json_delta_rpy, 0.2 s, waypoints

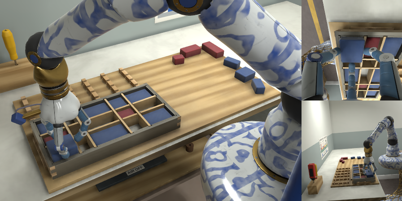R 379 407 876, 0 -3 -100, 88 -48 1, 51, tips 0 -39 146, 33 21 147, -20 12 143. Base. Camera -208 515 1427, 69 -40 -60, -50 -87 0

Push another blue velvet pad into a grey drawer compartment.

{"arm": {"position": {"x": -0.1, "y": -0.2, "z": -4.1}, "rotation": {"roll": 0.1, "pitch": 0.0, "yaw": 0.0}, "grip": 0.37, "thumb": {"thumb_x": 0.0, "thumb_y": -1.5, "thumb_z": -0.6}, "index": {"index_x": 0.6, "index_y": -0.3, "index_z": -0.3}, "middle": {"middle_x": -1.0, "middle_y": 0.5, "middle_z": 0.0}}}
